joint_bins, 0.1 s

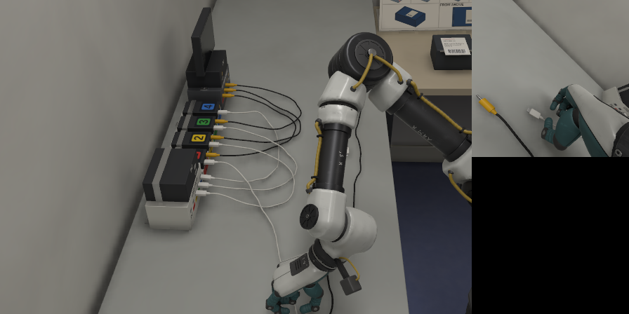R joints -3 128 125 -111 53 -80, 427 -353 874, 1 2 -100, 76 -64 0, 8, tips 18 31 107, 18 64 108, 6 44 74, -10 40 66, -22 39 60. Torso joints 193. Base. Camera 930 141 1815, -49 -61 -62, -73 67 -8

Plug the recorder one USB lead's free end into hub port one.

126 132 127 129 125 130 20 128 128 128 128 128 128 128 128 128 128 128 128 128 128 128 128 127 128 128
